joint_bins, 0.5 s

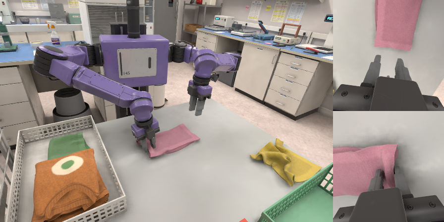R joints 104 25 64 94 -51 -73 69, 495 -42 796, -4 15 -99, 22 -96 -16, 27. L joints 86 51 105 112 -44 -123 23, 462 171 916, 0 -5 -100, -99 -17 0, 33. Torso joints 647. Base. Camera 1070 -202 1319, -80 32 -51, 34 94 5

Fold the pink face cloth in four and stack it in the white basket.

124 133 132 129 130 135 120 42 128 128 128 128 128 128 128 90 128 128 128 128
